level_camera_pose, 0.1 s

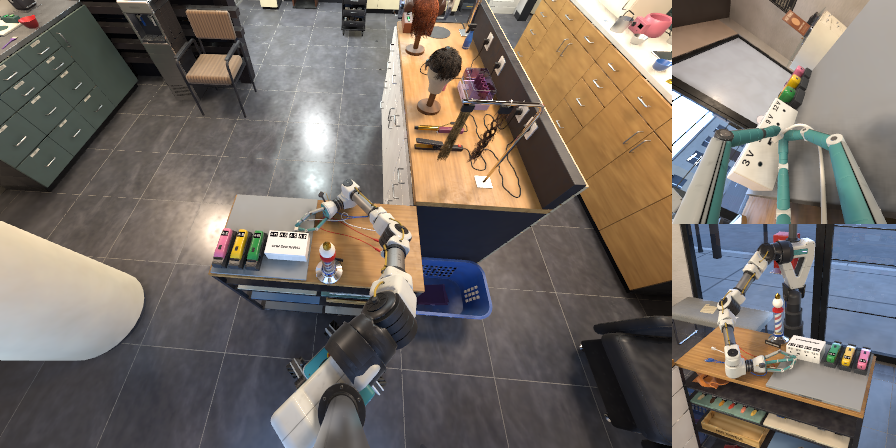R -180 981 546, -85 3 -53, 0 100 6, 4, tips 0 -12 199, 1 5 198, -8 3 198. Base. Head -42 60. Camera 1025, 0 87 49, 100 0 0
R455745386415503447500600506004t500500500i500500500m500500500 B500500500 E500500

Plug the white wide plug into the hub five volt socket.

R454745384415505448500600509009t500517494i485487492m518491492
